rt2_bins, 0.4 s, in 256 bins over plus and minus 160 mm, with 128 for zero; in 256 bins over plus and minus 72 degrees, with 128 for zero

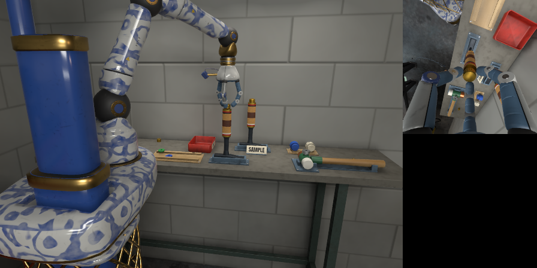R 367 -332 250, 0 -1 -100, 98 -21 0, 30, tips 0 -23 146, 20 11 147, -20 11 147. Base. Camera -684 -406 431, 95 16 -28, 17 -99 -1

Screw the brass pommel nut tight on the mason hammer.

0 128 128 128 128 128 209 201 128 128 128 128 128 128 128 128 128 128 128 128
